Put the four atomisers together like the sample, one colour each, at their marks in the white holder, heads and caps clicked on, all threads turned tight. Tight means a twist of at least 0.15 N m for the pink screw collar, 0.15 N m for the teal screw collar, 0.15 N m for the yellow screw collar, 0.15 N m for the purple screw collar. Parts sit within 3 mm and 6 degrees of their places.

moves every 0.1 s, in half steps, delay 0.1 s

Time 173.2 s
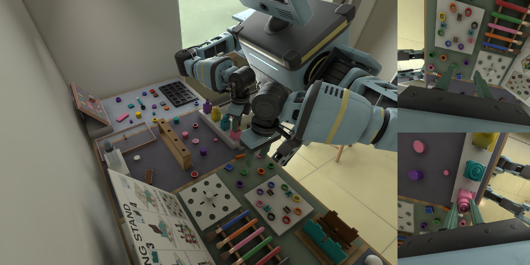C543 R533644411500600500549500587026e483599470 L539625353500600500415500448048e608569319

R498502499500500500510
hold
hold
hold
R501500502500472500500
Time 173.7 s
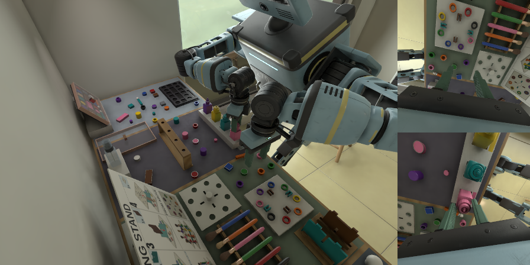C543 R533645411500600500549500587036e483600470 L538625353500600500415500448048e608569319

R499500502500426500500
R500500500500396500500
R501500498500388500500
R501500498500384500500e499484498
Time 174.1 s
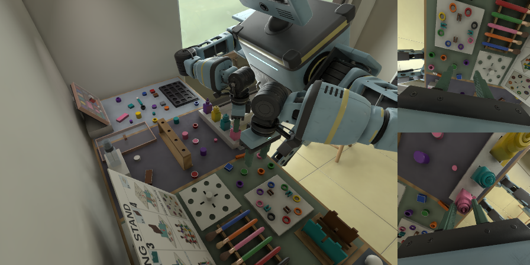C543 R533645412500600500505500600036e483599470 L538625353500600500415500448048e608569319

R500500500500384500500
R500498500500382500500
R500500500500382500500
R500500500500386500500e498486501
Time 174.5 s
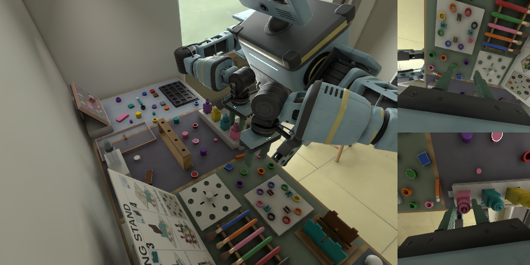C543 R533645411500600500426500568036e482596469 L539625353500600500415500448048e608569319

R500500500500384500500
R500500500500384500500
R500500500501384498500
R500498500500384500500e498490501
